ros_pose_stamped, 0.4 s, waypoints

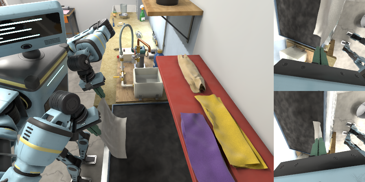R 398 -250 190, 31 12 -94, -88 -34 -33, 2. L 363 -34 191, 34 6 -94, -93 -13 -35, 2. Base. Camera 590 -599 746, -6 74 -67, 100 9 0
right_pose: {position: {x: 0.3981, y: -0.2502, z: 0.1899}, orientation: {x: -0.812, y: 0.558, z: -0.097, w: 0.139}}
right_gripper: {position: 0.0017}
left_pose: {position: {x: 0.3630, y: -0.0339, z: 0.1914}, orientation: {x: -0.744, y: 0.644, z: -0.113, w: 0.135}}
left_gripper: {position: 0.0016}
base: {forward: 0.0000, left: 0.0000, turn_left: 0.000}

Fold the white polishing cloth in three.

right_pose: {position: {x: 0.3687, y: -0.2550, z: 0.1851}, orientation: {x: -0.817, y: 0.562, z: -0.074, w: 0.106}}
right_gripper: {position: 0.0001}
left_pose: {position: {x: 0.3338, y: -0.0389, z: 0.1857}, orientation: {x: -0.749, y: 0.648, z: -0.088, w: 0.105}}
left_gripper: {position: 0.0002}
